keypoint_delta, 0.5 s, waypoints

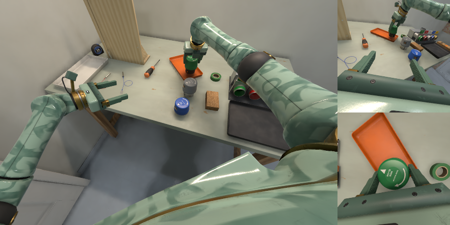R 133 424 646, -1 94 34, 100 -1 4, 73. L -201 361 355, 75 26 61, 63 -2 -77, 90. Camera 519, 0 83 56, 100 0 0

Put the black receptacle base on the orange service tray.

R500512500510501500491501500 L500500500500500500500500500
